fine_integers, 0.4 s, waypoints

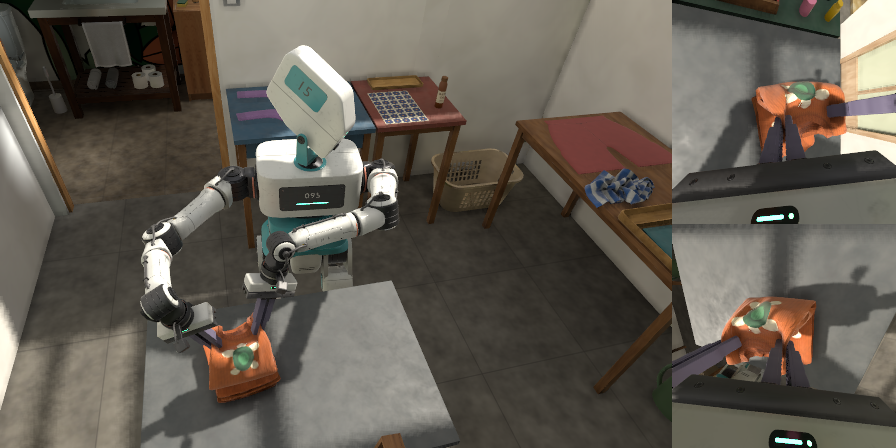R 541 -299 1013, -15 33 -93, 5 -94 -34, 8. L 510 -187 1015, 28 -28 -92, 21 -92 34, 6. Base. Camera 1222 -144 2069, -71 15 -68, 15 99 6
54070,-29858,101323,-27902,-1092,2024,775,51004,-18675,101488,27731,3621,3492,618,0,0,0

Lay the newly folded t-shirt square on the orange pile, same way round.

53427,-29424,97739,-27889,-1245,1927,426,50406,-18182,97783,27801,3751,3385,501,0,6,-2
